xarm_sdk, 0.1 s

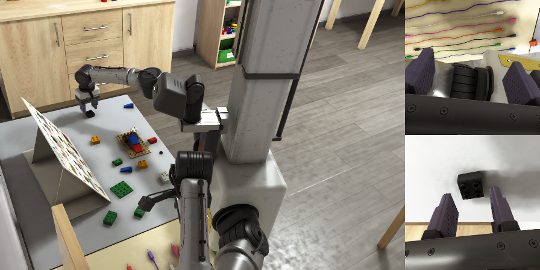R 470 -745 46, 0 0 -100, 86 51 0, 45. L 200 222 427, 1 1 -100, 1 -100 -1, 94. Base. Camera 354 781 1182, -22 -74 -64, -98 19 11
right.set_servo_cartesian([469.7, -744.9, 46.5, 179.9, -0.1, 120.7])
right.set_gripper_position(411)
left.set_servo_cartesian([199.5, 221.7, 427.2, -179.4, -0.4, 0.5])
left.set_gripper_position(850)
base.move(0.0, 0.0, 0.0)

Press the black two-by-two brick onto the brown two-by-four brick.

right.set_servo_cartesian([469.6, -745.1, 43.6, 180.0, 0.0, 120.6])
left.set_servo_cartesian([199.4, 221.8, 427.2, -179.4, -0.3, 0.5])
